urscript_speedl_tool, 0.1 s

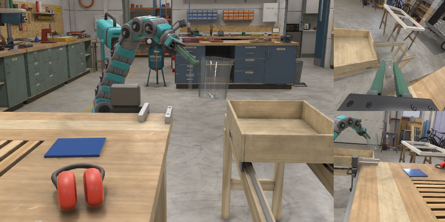R 106 156 1374, 63 56 -53, -49 -24 -84, 22. Camera 1241, 0 24 97, 100 1 0

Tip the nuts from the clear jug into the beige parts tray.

speedl(in_tool([0.075, -0.157, 0.167, 0.08, 0.09, -0.51]), a=5)
rq_move(254)
